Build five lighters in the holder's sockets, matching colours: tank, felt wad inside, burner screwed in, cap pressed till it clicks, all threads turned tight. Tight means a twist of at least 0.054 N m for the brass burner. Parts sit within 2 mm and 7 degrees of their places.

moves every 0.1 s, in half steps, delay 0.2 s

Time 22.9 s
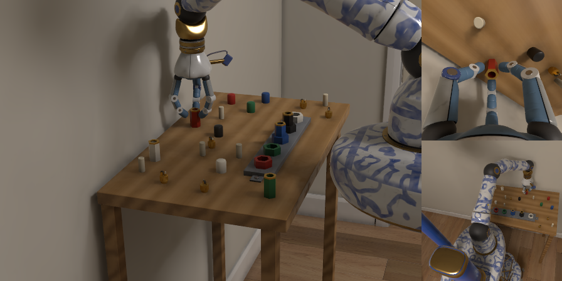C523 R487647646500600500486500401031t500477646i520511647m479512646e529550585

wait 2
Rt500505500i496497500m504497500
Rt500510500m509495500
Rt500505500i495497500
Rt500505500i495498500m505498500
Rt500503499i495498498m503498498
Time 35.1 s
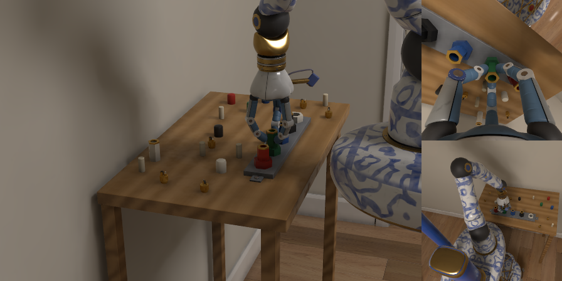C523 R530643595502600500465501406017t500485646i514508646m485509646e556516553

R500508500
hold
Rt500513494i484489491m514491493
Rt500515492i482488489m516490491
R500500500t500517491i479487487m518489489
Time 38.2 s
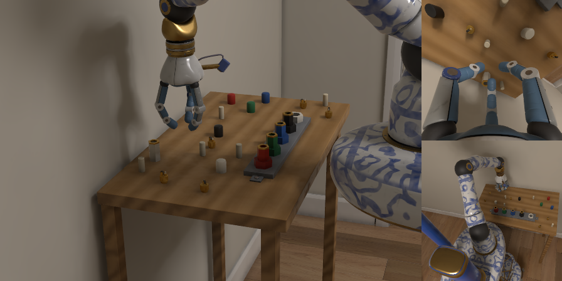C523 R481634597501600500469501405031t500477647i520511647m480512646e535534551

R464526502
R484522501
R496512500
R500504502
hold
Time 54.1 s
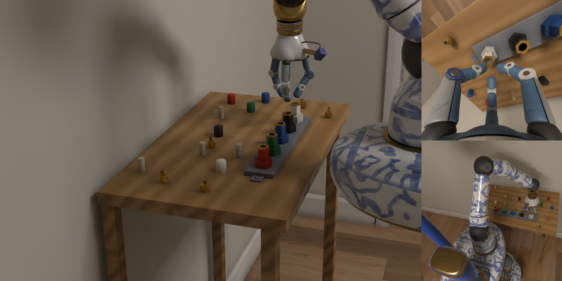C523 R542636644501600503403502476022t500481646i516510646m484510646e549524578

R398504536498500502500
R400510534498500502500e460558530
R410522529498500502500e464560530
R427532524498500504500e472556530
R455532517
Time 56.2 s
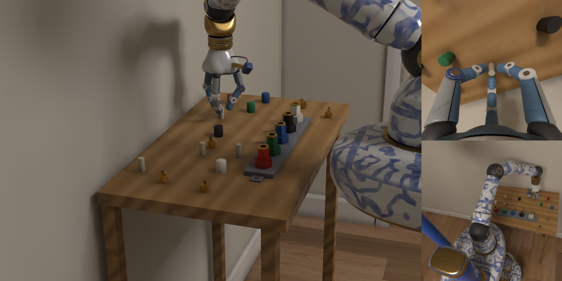C523 R503648658499600500403499476022t500481646i516510646m484510646e531550590

Rt500504500i496498500m504498500
hold
Rt500504500i496498500m504498500
Rt500505500i496497500m504497500
Ri496497500m504497500
R500498500t500505500i496497500
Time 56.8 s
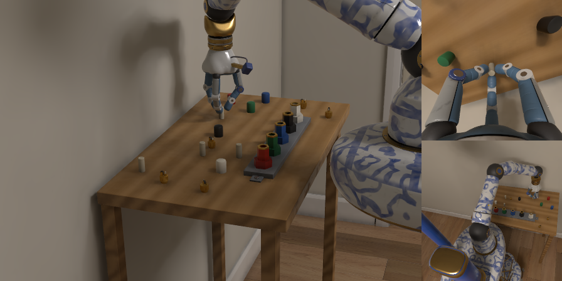C523 R503648658499600500403499476014t500485646i513508646m487508646e531550590

R502486500t500503498i495497497m505497497
R506470496t500509495i487493492m512493492
R517450485t500515491i481489486m519489486
R534436472t500515491
R554444459500500498500t500515491i481489487m519489487e527440454
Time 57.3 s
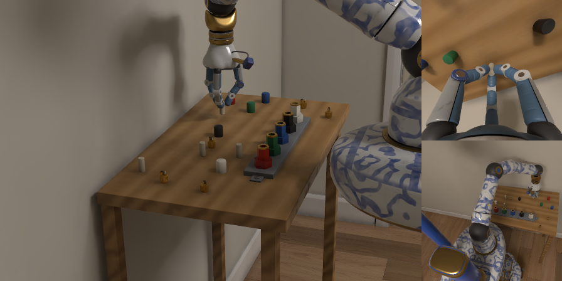C523 R504643657499600500403499476008t500488646i510506646m490506646e532548589

R567462446e531440448
R574480439e537440452
R578490439e540444458
R578496437e544450461
R576500437e546454465
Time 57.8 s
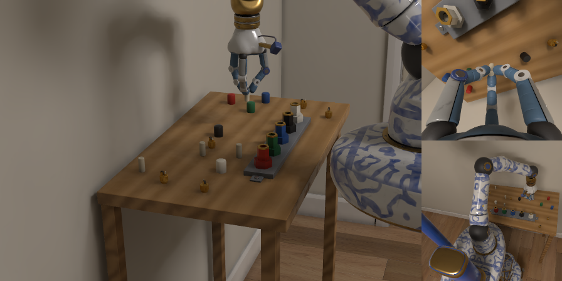C523 R519633645499600501403499476006t500489646i510506646m491506645e541531577

R571500446e544462469
R559500454
R540500468
R523500481
R511500491
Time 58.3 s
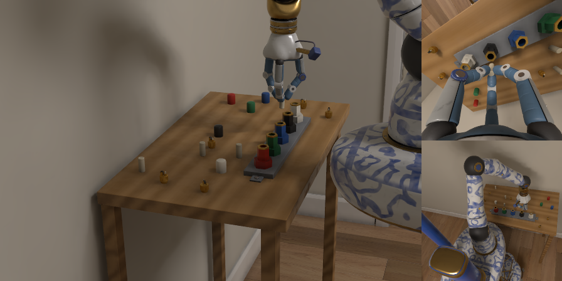C523 R539632629499600500403499476006t500489646i510506646m491506645e554519568

hold
hold
hold
hold
hold
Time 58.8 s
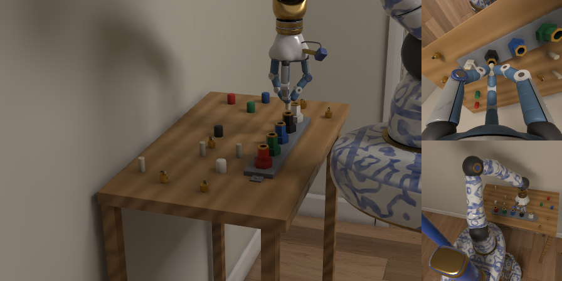C523 R542632627500600500403500476006t500489646i510506646m491506645e556517567

hold
R500502500
R502506498
R502508498
R500510500
R500512500
R500512500
R500510500
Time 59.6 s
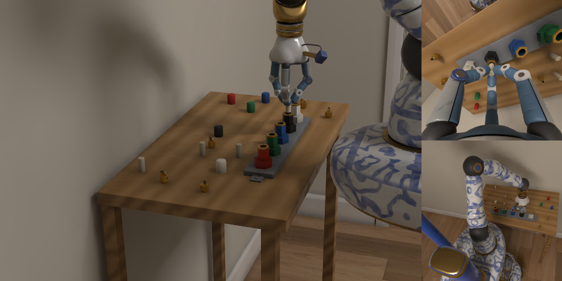C523 R542634627500600500403500476006t500489646i510506646m491506645e555518567

R500510500
R500510500
R502510500
R502510500
R500508500
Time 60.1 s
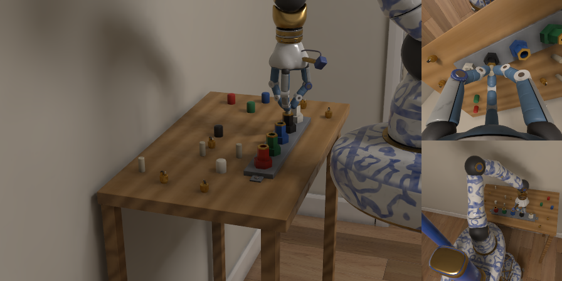C523 R542637627500600500403500476006t500489646i510506646m491506645e554519569

hold
Rm517489488
hold
Rt500512493i485491490m514491491
Rt500505498i494496497m506496497
Rt500499500i501500500m500501500
Rt500499500i501501500m499501500
Rt500499500i501501500m499501500
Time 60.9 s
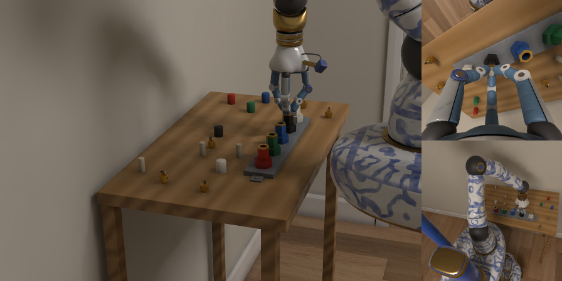C523 R542639627500600500403500476007t500488646i510506646m490506645e553519570

Rt500498499i501501499m498501499
Rt500496500i504502500m496502500
Rt500494500i505503500m495502500
R498498500t500496501m496502501
R494492496
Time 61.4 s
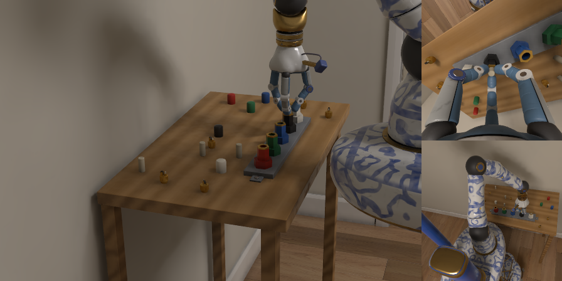C523 R542639627500600500403500476014t500485646i512507646m487508645e553519570

R483484491
R459484478
R430488464e482508463
R413494457e473514458
R409496453e472518460
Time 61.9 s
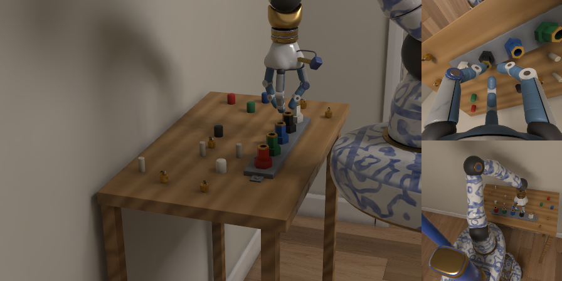C523 R539637625500600500403500476022t500481647i517510646m484509646e553519566

R409498453t500499500
R407502452
R407506452
R411512453
R421520461e465536478
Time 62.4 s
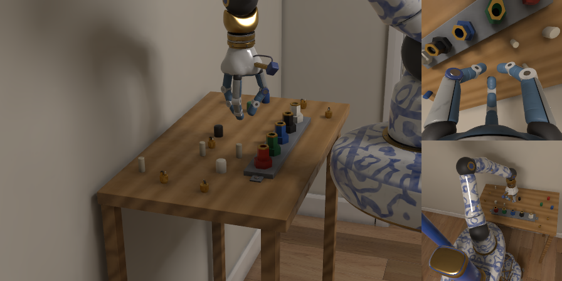C523 R512635612501600500403501476023t500480647i517510646m484509646e545524556

R436528468e467536484
R459530478e476528493
R483526491e486516501
R496514498e494506502
Re498502502
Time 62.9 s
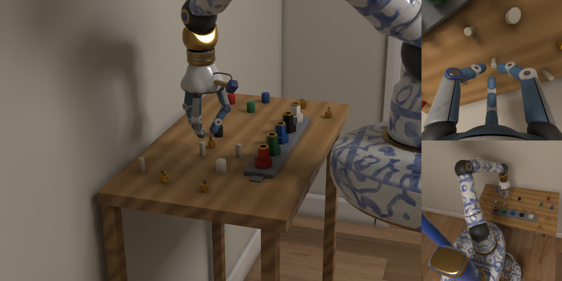C523 R493641602501600500403501476023t500480647i517510646m484510646e536534550

hold
hold
hold
R500506500
R500512500
R500514500
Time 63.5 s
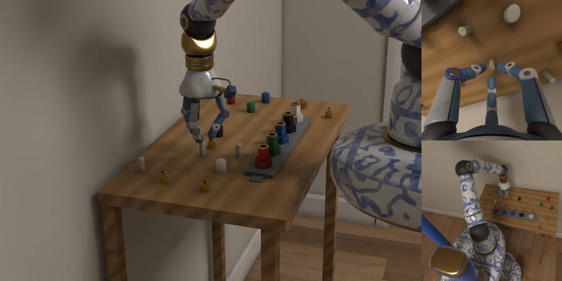C523 R492643602500600500403500476023t500480647i517510646m484510646e535534551

R500516500
R500514500
R500510500
hold
R502502500
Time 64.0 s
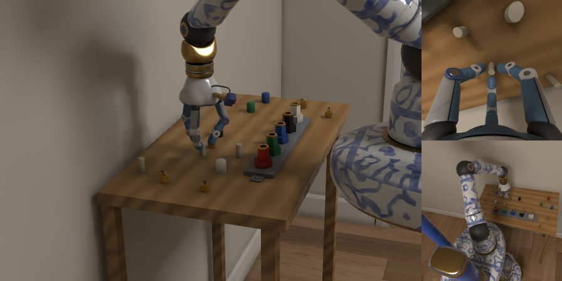C523 R492647602500600500403500476023t500480647i517510646m484510646e534536551

hold
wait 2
Rt500505500i497498500m504498500
hold
Rt500505500i497498500m504498500
Rt500505500i496498500m504498500
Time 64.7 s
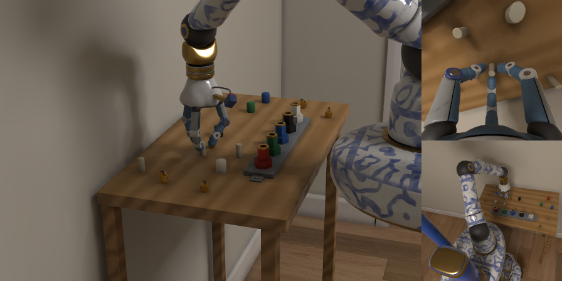C523 R492648601500600500403500476022t500481647i516510646m484509646e533536551

Rt500505500i497498500m504498500
R500498500t500505500i496498500m504497500
R500486500t500501500i500499500m500499500
R504468498t500506496i492495495m508495495
R519446487t500512493i484491490m516491489
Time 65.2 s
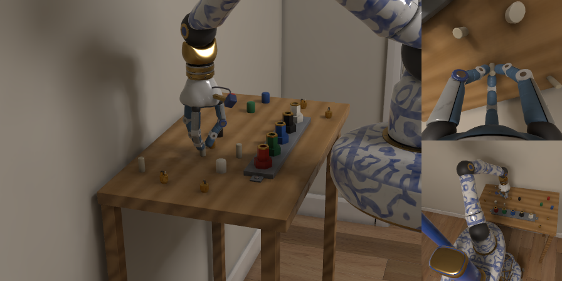C523 R492648601500600500403500476011t500488647i513507647m489507647e534536551

R537434476t500516491i481489488m520489487e551450475
R556444461t500516491i481489487m520489486e562446468
R571464450i481489487m519489487e570446470
R581482445e573450474
R583494443e573456480
